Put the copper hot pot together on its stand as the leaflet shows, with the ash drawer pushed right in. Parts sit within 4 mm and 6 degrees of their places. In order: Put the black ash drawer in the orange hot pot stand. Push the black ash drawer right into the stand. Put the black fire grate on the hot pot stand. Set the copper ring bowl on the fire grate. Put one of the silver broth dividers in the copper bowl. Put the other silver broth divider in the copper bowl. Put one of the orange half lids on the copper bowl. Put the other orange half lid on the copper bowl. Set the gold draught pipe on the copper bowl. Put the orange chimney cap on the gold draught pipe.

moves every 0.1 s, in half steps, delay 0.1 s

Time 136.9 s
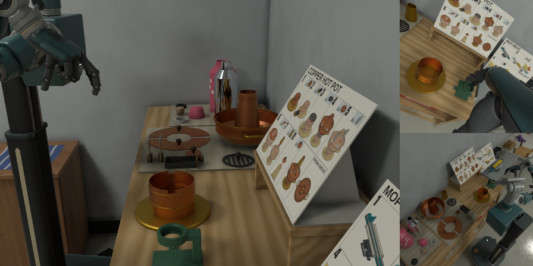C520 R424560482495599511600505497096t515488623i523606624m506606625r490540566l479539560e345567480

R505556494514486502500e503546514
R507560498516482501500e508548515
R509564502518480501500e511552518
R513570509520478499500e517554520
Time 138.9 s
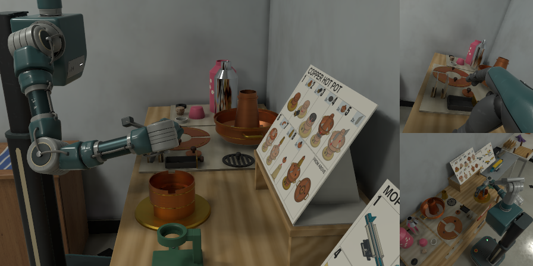C520 R468619549475579555524450583096t515488623i523606624m506606625r490540566l479539560e397612509

R535494643507446471500e598480546
R526490637506446470500e596472546
R517490629504446471500e591466548
R510492623501448472500e587458550
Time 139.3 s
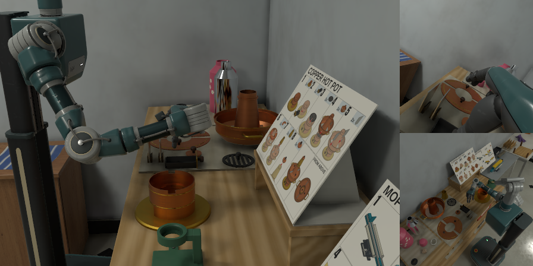C520 R475618577471582548479445581096t515488623i523606624m506606625r490540566l479539560e418608519

R505492613499450472500e583452548
R501494600496450472500e579446547
R499496588494452473500e573442547
R496500575492454473500e566440549
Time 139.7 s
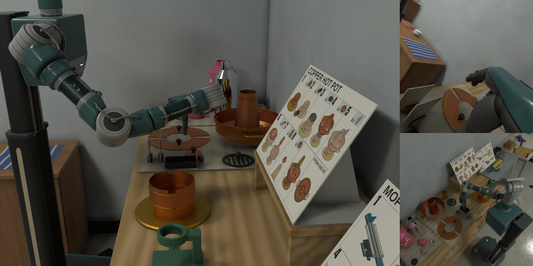C520 R476617599471589536441454566096t515488623i523606624m506606625r490540566l479539560e436599529

R497502562489456474500e559438548
R500504551486456477500e555432547
R503506538485460478500e550430546
R507506528485462478500e542432543
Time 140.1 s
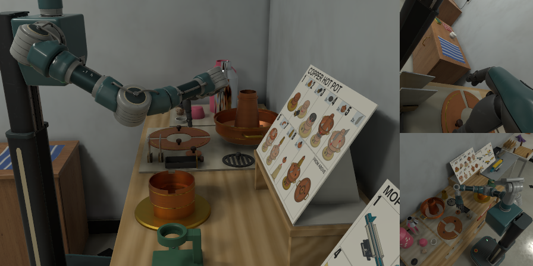C520 R476618611478596520416471546096t515488623i523606624m506606625r490540566l479539560e448586539

R511506518485464478500e535434542
R515502511483468480500e529438543
R519500503482472481500e523442540
R521498498482474481500e520444537
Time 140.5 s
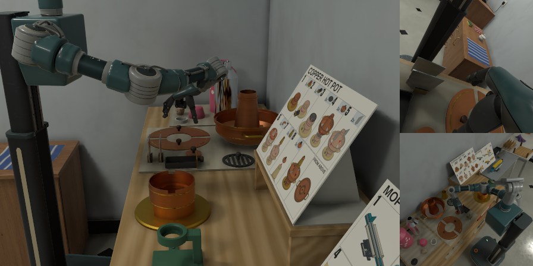C520 R480620613490599504404489526096t515488623i523606624m506606625r490540566l479539560e456572547

R522498493482474484500e516442536
R522494490484478485500e514448535
R525492487484480485500e508454529
R525490485485484487500e507460525
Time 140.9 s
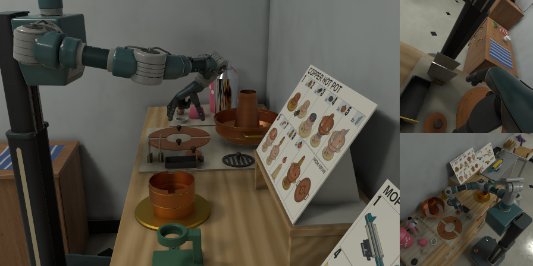C520 R485620611502600491400502509096t515488623i523606624m506606625r490540566l479539560e459561554

R522488485485486489500e506464527
R519488488487488491500e503470524
R518488489490488491500e501474517
R514490491491492492500e501478514
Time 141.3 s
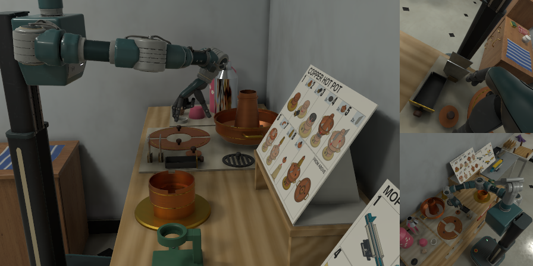C520 R491617607511598482401510498096t515488623i523606624m506606625r490540566l479539560e460553559

R511492491494494495500e501484511
R507492495496496496500
R504496498
R500498500
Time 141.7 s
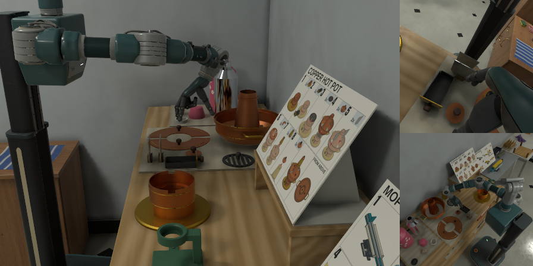C520 R494616605515597479401514493096t515488623i523606624m506606625r490540566l479539560e461549561

hold
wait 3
R496498499
R494498500
hold
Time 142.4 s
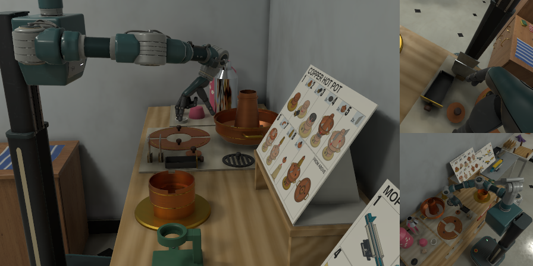C520 R494616605515597479401514493096t515488623i523606624m506606625r490540566l479539560e461549561

hold
R499522501499498501500t500502501i500495501m500498500
R497548500t500507501i500489501m500492500e495544512
R497572500t500511501i500486501m500488500e491568513
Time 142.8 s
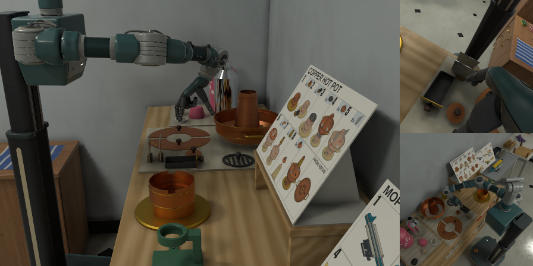C520 R493617605515597479401514493096t515488623i523604625m506606625r490540566l479539560e461550561

R497580500499500499500t500512501i501488500m500488500e488568516
R497570500t500512500i501489500m500488500
R497550500t500512500i500489500m500488500
R497526500t500512500i500489500m500488500
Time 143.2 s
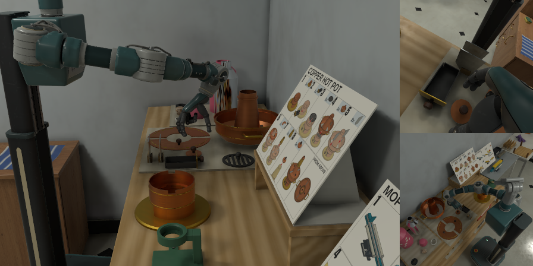C520 R493632605515596478401513493072t515502625i524587626m506591625r490540566l479539560e459562564

Rt500512500i500495500m500488500
Rt500504500i500495500m500495500
Rt500502500m500496500
Rt500499500i500499500m500499500
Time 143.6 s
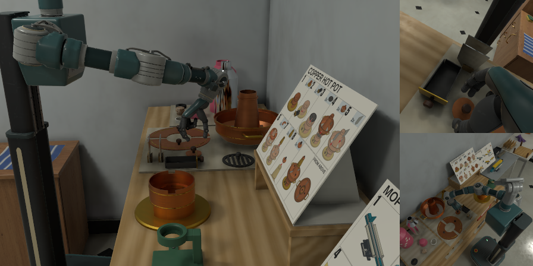C520 R493636605515596478401514492047t515516625i524577626m506577625r490540566l479539560e458564565

R500502497t500509499i500496499m500495499r500500499l500500499
R502512480t500501500i500499500m500499500r499500500
R504524457t500509499i499495499m500495499r500500499l500500499
R507536439500502500500t500499500i500502500m500502500r500500501l500501500
